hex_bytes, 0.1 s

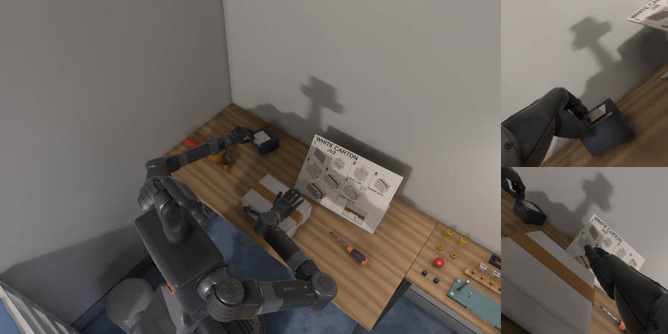R 96 1329 808, 20 94 28, 55 -34 76, 30, tips 55 104 74, 27 143 97, 4 153 102, -18 145 97, -40 123 85. L -41 1373 1275, 59 71 38, -59 71 -39, 0, tips 15 -42 124, 20 -54 125, 4 -54 125, -12 -51 120, -28 -53 109. Base. Camera 2273, -3 78 62, 100 3 0

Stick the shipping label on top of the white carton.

800800800800800800B108008008008008008008008008008008008008008008008047B177F800800800FFF800800800800800800800800800800800800800800800800800800
